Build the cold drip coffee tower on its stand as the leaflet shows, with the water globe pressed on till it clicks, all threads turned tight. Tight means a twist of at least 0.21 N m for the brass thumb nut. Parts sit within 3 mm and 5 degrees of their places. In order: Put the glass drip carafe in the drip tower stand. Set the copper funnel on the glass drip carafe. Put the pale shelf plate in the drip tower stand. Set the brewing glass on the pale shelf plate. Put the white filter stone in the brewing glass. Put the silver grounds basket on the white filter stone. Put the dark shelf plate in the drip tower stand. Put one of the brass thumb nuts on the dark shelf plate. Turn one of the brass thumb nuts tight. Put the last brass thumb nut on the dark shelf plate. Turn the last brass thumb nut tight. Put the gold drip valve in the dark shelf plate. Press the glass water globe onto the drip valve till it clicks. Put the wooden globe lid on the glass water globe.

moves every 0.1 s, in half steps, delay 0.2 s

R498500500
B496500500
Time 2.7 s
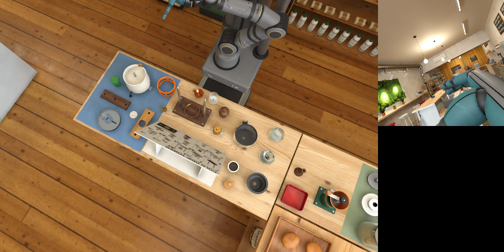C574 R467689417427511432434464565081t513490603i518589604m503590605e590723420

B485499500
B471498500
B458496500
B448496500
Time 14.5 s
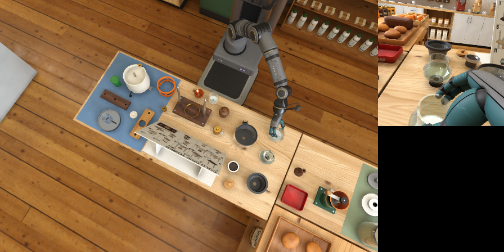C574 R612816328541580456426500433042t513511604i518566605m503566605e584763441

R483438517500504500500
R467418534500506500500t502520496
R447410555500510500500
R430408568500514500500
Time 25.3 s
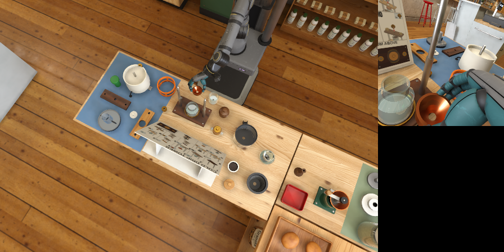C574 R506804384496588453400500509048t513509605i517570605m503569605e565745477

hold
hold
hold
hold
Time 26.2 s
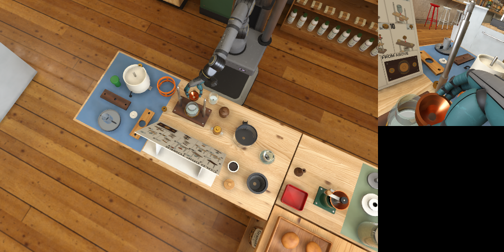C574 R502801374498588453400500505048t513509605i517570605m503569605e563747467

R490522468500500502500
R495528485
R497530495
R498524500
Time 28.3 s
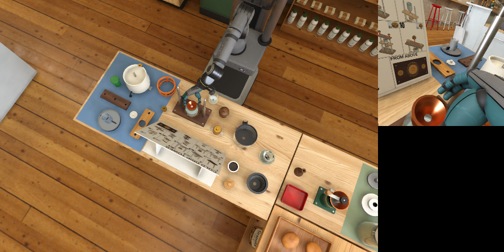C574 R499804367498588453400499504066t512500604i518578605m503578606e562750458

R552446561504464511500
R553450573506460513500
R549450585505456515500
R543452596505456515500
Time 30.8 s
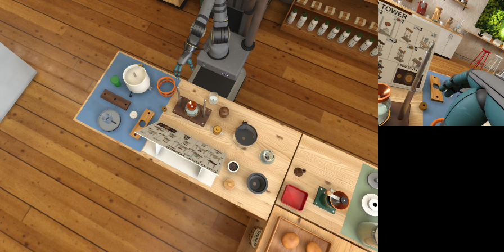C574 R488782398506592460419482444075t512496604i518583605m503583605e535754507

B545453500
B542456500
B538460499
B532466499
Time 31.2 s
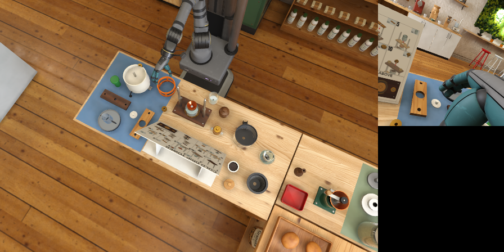C574 R460782390507592460419482444075t512496604i518583605m503583605e508754499

B525473500
B518480500
B511488500
hold
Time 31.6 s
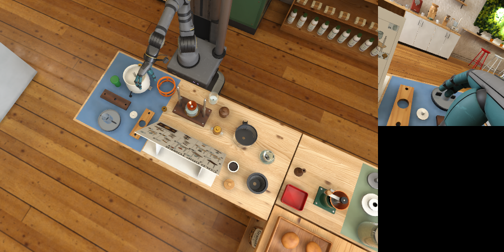C574 R442783385507592460419482444075t512496604i518583605m503583605e488754493

hold
hold
hold
hold
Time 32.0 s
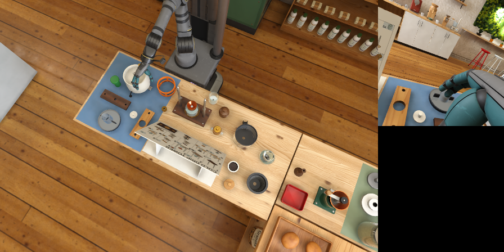C574 R440782384507592460419482444075t512496604i518583605m503583605e484754492

hold
R498500498504498503500
R494500497509496506500e507492487
R491500496517492509500e511486476
R487500493526488513500e515480462
R483500491533482519500e518476448
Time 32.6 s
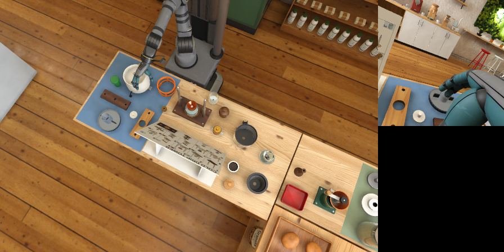C574 R440782384506592462420481443075t512496604i518583605m503583605e484753492

R483502484541474520500e519472432
R483506481549466521500e518470418
R485512473553458520500e512472405
R486520465557448519500e506476393
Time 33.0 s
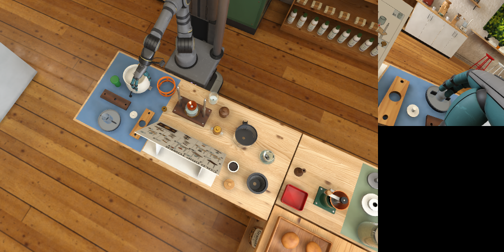C574 R437783384500598478427485434075t512496604i518583605m503583605e487750484

R486528457559438513500e496482383
R485536450556426507500e483490377
R484546444551416501500
R481554437544408494500
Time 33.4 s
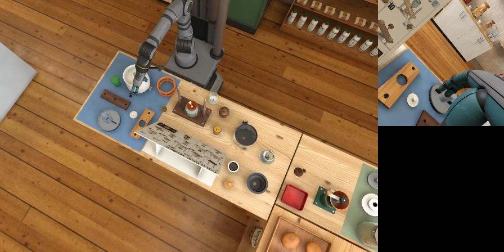C574 R435785380491599508448502415075t512496604i518583605m503583605e488745468

R480562435534402490500e445524380
R476566434523400484500e433536390
R473570438510398480500
R470568441498400477500
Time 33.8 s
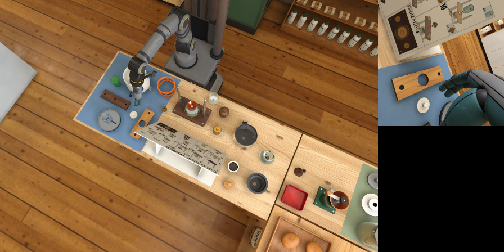C574 R432793371484595528493527404075t512496604i518583605m503583605e482746447

R469566447486406477500
R470560452478414477500
R471554460472424478500
R472544466469434482500
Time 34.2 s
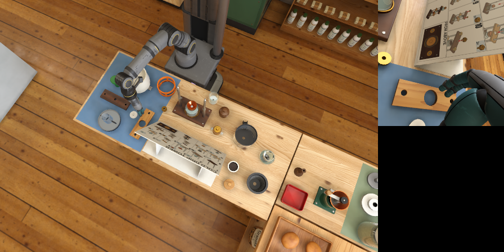C574 R428804361481596521547528416075t512496604i518583605m503583605e470754433

R474536475468446486500
R477526479470458488500
R484518487477470492500e472528489
R489510492485482495500e485518491
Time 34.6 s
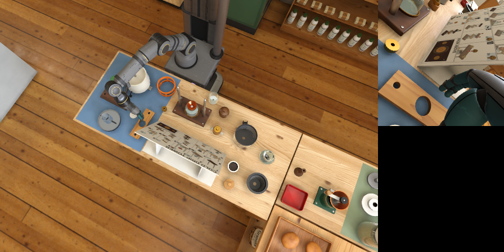C574 R423812354487599499578509439075t512496604i518583605m503583605e459763427

hold
hold
hold
hold
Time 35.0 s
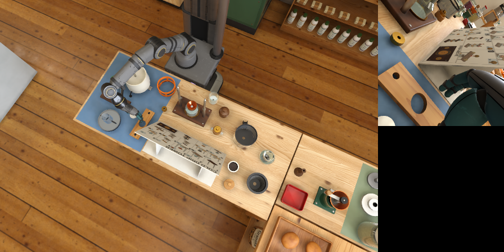C574 R422815352492599487586500449075t512496604i518583605m503583605e455767425

hold
hold
R500500502
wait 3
R516516493
R531536486
R541560479500498500500
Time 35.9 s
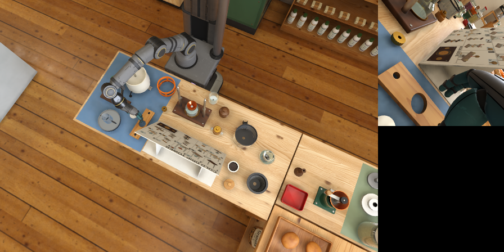C574 R422815352492599487586500449075t512496604i518583605m503583605e455767425

R539574477
R526576481
R513568486
R503546493
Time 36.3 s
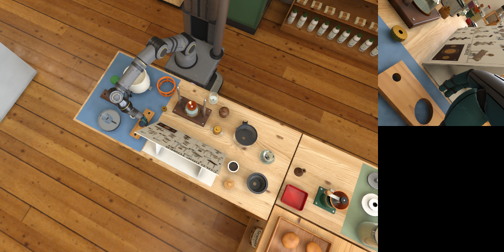C574 R427824349492599487587500450075t512496604i518583605m503583605e457766425

hold
hold
hold
hold
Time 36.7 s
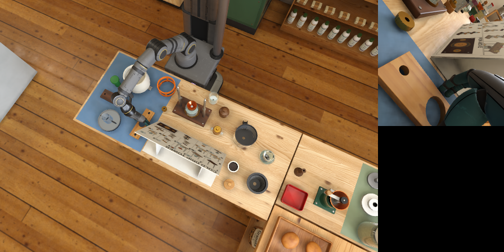C574 R428831347492599487587500450075t512496604i518583605m503583605e456768423

Rt500504500i499497500m500497500
Rt500506500i499495500m500495500
Rt500506500i500495500
Rt500506500i500495500m500495500
Rt500506500i500495500m500495500
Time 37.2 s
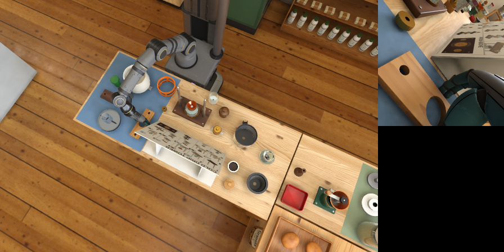C574 R428832347492599487587500450067t513500604i517579605m503580605e456768423

Rt500506500i500495500m500495500
Rt500505500i500495500m500495500
Rt500500501i500499500m500498500
Rt500508500i500495500m500498500
Rt501517499i500491500m500496499
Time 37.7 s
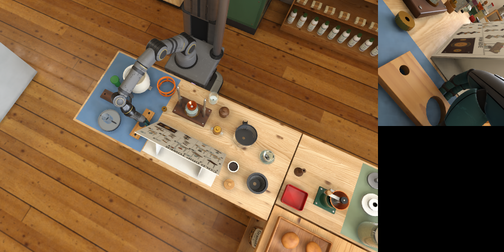C574 R428832347492599487587500450056t513506604i518574605m503574605e456768423

R498496500t501523497i500486499m500493499
R498474502500502500500
R499446504500508500500t501521497i500485499m500491499
R500410512500520500500
R501386518500532500500
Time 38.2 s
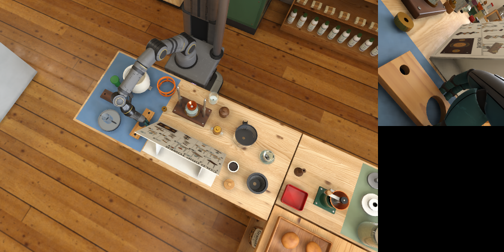C574 R428830348492599487586500450053t513508605i518573605m503574605e456768423

R502372523500542500500
R503372525500548500500
R508374524500550500500
R514378523498550500500
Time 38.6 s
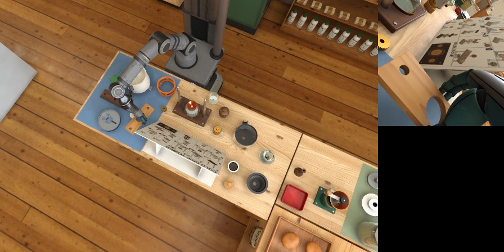C574 R428812350490599488576500435053t513508605i518573605m503573605e461761428

R525380521498550500500
R534384517500550500500
R551386512500552500500
R568390507500552500500
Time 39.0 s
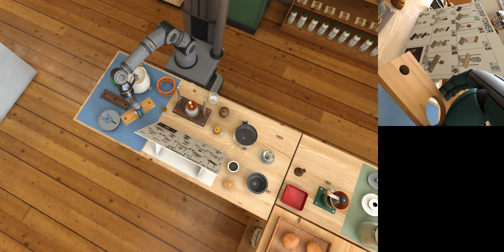C574 R431793354487599491555500417053t513508605i518573605m503573605e469753437

R587396502498552500500
R602404501498550498500
R612412499498550498500
R620420500500550498500
